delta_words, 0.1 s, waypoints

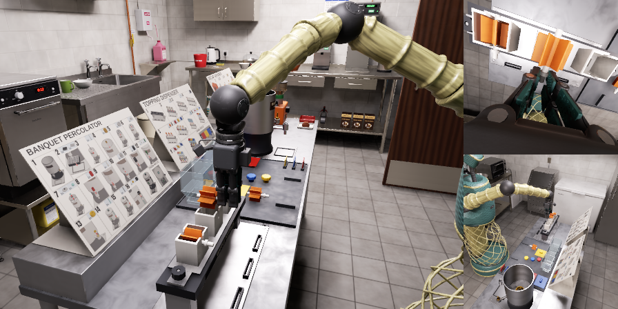R -5 391 680, 0 100 -1, 29 1 96, 14. Base. Camera 614, 0 38 93, 100 0 0

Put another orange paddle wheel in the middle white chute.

R down 10 cw 1 close 7 B500500500
